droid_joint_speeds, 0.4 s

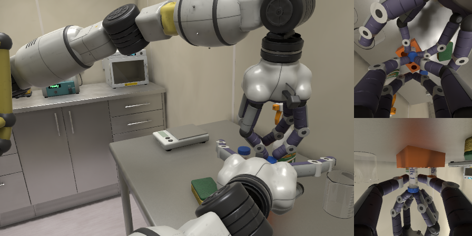R joints 69 25 -70 80 116 -26 -138, 910 114 114, 34 92 -20, -94 35 0, 20, tips 29 -21 233, 29 24 233, -29 132 227, -29 -132 227. L joints 109 -2 -116 37 113 -98 40, 905 143 152, -3 21 -98, -99 -12 0, 10, tips 30 14 234, 29 -22 234, -29 -10 234, -29 10 234. Torso joints 590. Camera 767 -521 448, -14 94 -31, 99 13 -4

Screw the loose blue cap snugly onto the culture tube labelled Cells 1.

[0.00, 0.00, 0.00, 0.00, 0.00, 0.00, 0.00, 0.97, 0.000, 0.000, 0.000, 0.000, 0.000, 0.000, 0.000, 0.000, 0.000, 0.000, 0.000, 0.000, -0.01, 0.00, 0.00, -0.01, -0.01, 0.01, 0.00, 1.00, 0.000, 0.000, 0.000, 0.000, 0.005, -0.003, 0.000, 0.005, -0.004, 0.000, -0.002, -0.004, 0.000]
